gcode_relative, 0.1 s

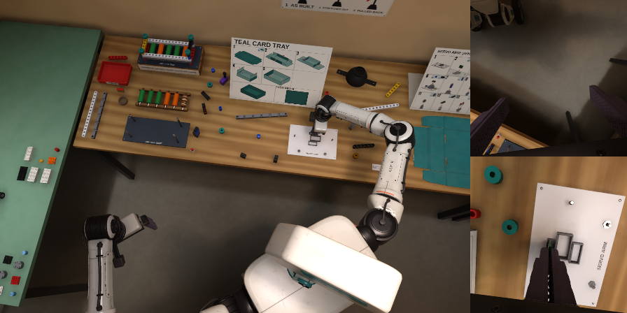R 497 -416 47, 1 0 -100, -79 61 -1, 3. L 393 397 410, 0 0 -100, 0 100 0, 128. Base. Camera 128 129 1524, 28 -12 -95, -49 -87 -4

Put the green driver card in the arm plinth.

T1 G91 G1 X0.1 Y-0.1 Z-2.1 A0.0 B0.0 C0.0 S0.3
